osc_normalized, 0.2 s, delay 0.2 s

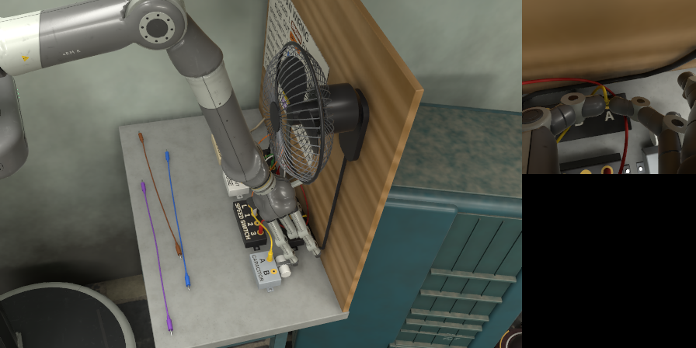R 730 -174 56, 53 -17 -83, -31 -95 -1, 3, tips 0 -16 159, 30 94 176, 0 10 161, -30 94 177. Base. Camera 222 -960 1211, 30 61 -73, 93 -37 7

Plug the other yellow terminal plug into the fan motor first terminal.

[-0.012, 0.003, 0.009, 0.000, 0.000, 0.000, 1.00, 0.000, 0.000, 0.000, 0.000, 0.000, 0.000, 0.000, 0.000, 0.000, 0.000, 0.000, 0.000, 0.000, 0.000, 0.000]
